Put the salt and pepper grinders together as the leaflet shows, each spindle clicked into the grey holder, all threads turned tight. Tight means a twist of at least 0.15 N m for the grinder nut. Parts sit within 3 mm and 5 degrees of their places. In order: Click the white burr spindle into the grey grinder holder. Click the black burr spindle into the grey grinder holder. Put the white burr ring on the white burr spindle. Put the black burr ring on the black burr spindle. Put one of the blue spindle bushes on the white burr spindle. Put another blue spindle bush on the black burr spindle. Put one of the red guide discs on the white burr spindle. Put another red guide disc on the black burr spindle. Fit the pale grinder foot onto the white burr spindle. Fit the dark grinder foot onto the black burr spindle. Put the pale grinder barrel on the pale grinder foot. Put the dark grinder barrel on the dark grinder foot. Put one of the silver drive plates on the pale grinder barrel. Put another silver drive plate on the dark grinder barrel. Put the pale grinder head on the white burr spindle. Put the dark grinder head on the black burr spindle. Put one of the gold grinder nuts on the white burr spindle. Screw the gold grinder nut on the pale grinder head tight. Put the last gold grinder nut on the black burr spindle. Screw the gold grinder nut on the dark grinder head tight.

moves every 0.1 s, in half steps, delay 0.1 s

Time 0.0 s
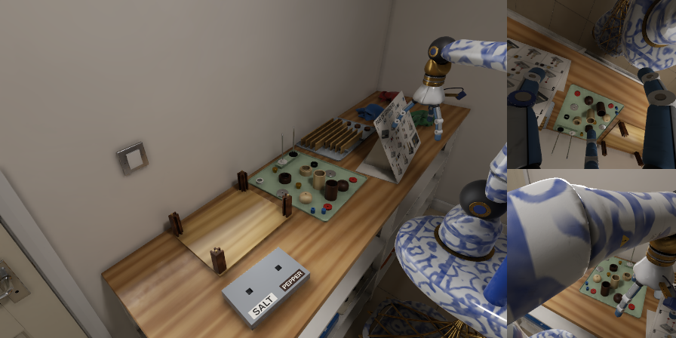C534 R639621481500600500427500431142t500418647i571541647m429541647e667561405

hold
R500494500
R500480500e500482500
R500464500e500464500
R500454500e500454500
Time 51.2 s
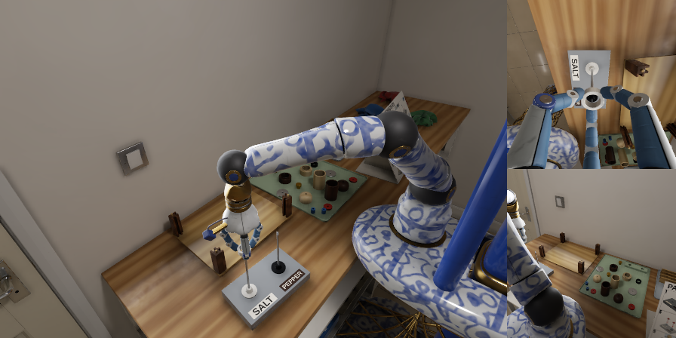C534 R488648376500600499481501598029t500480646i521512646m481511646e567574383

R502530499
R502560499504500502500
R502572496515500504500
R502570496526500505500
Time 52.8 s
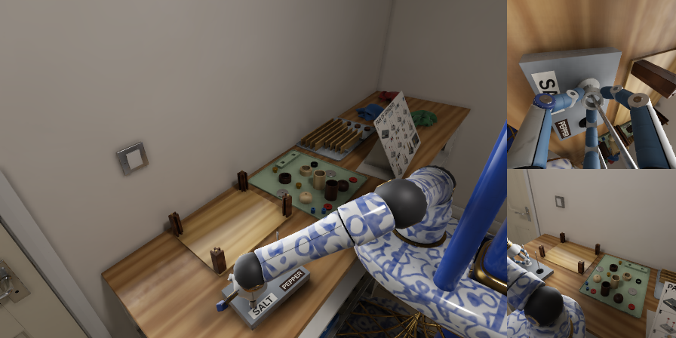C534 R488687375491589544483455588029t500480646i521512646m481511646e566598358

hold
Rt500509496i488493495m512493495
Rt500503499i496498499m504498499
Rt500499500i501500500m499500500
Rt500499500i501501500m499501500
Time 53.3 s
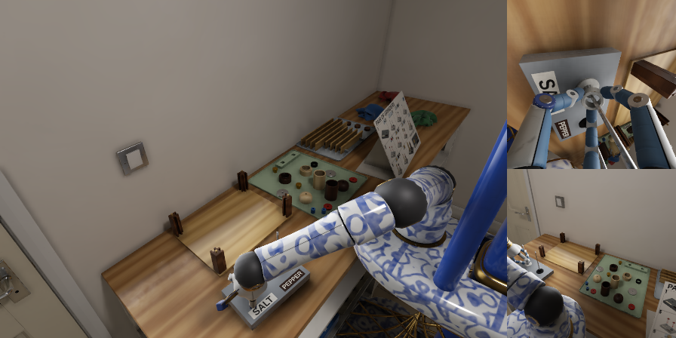C534 R488687375491589544484455588029t500479646i521512647m480512646e566598358

Rt500498500i501501500m499501500
Rt500498500i502501500m498501500
Rt500493500i505503500m495503500
hold
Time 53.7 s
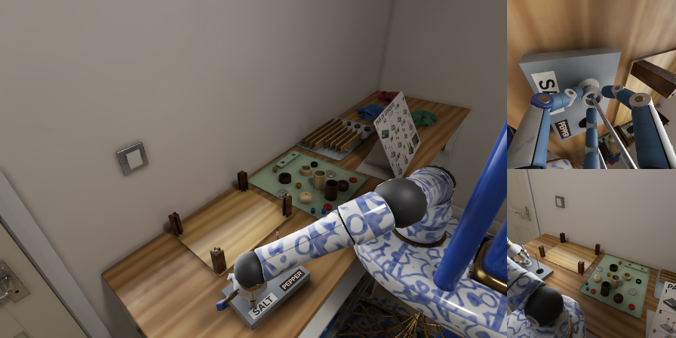C534 R488686375491589544484455588037t500475647i524514647m477513647e566598358

R501500502i502501500m497502500
hold
hold
hold
R500462500496500498500t500499500i501501500m499500500
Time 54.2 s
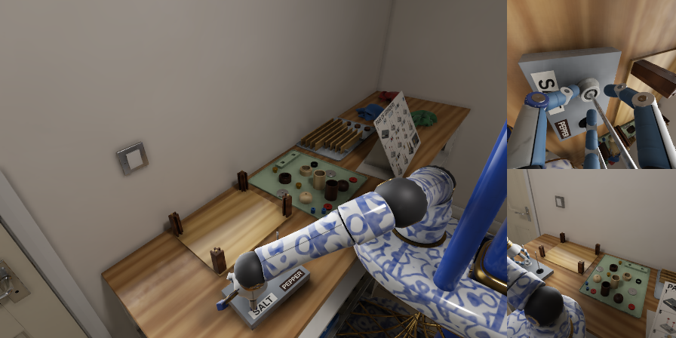C534 R488687375491589544484455588044t500470647i526515647m475515647e566598358

R500424500490500497500
R500398503479500496500t500499500
R500390503469500495500e509428556
R502386509464500492500e509428566
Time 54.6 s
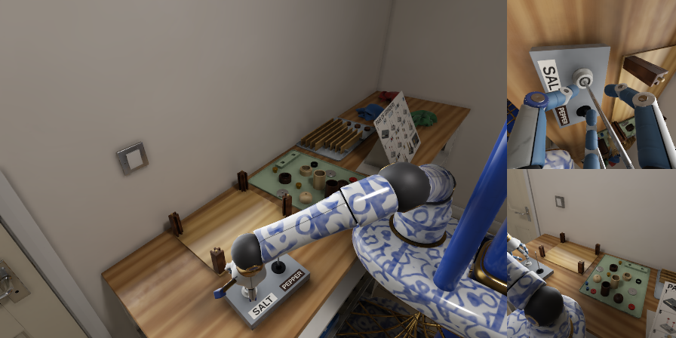C534 R488671375493594534482465592046t500470647i527516647m474515647e568585366

R506390518464500492500e508434571
R516404545467502492500e515434574
R528424571471502494500e524438572
R537448590479500496500
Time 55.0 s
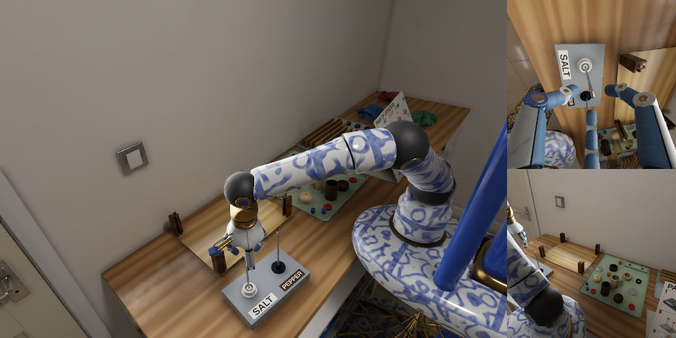C534 R490650381497599510482490598046t500469647i527516647m474515647e572571381

R544472599488500497500
R545488604492500496500
R546498605
R546504605499500498500
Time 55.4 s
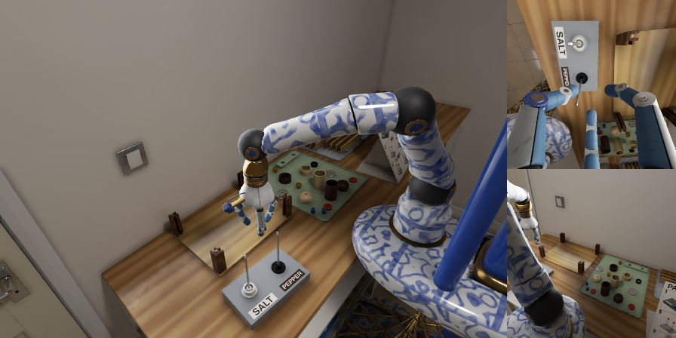C534 R499645401499600500481499598046t500469647i527516647m474515647e578562393

R546510605
R546512605
R545514604
R546516603
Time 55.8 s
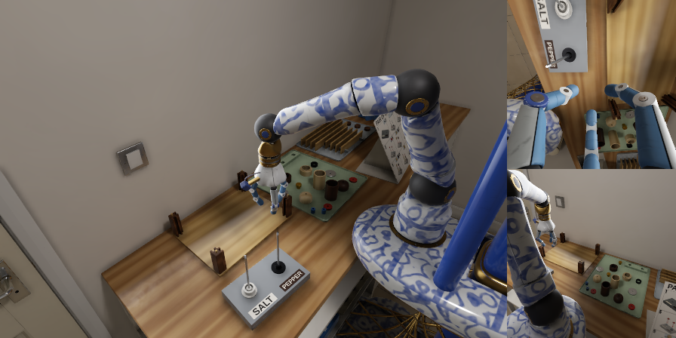C534 R509647423499600500481500598046t500469647i527516647m474515647e583558402

R546518603e503494528
R546518603e497498527
R545522601
R545524601
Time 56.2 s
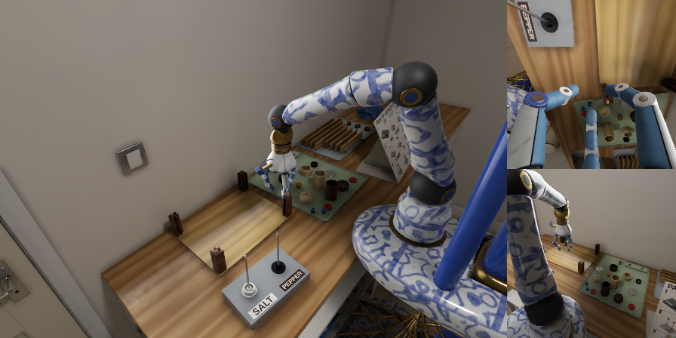C534 R518651444499600500481500598046t500469647i527516647m474515647e583557408

R544526602
R545528601
R545532601
R544534599
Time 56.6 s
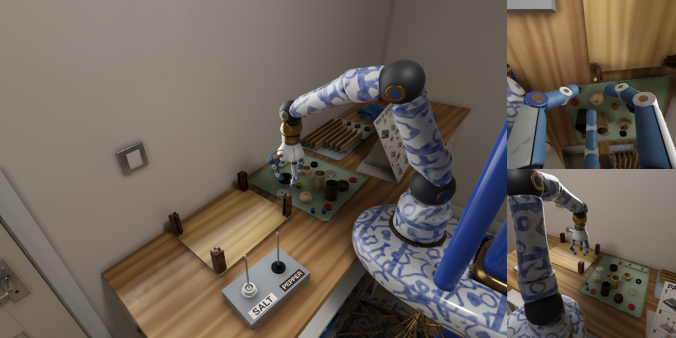C534 R527657466499600500481500598046t500469647i527516647m474515647e579559416

R543534598500500500500e466524545
R544536599
R546540598
R544540597
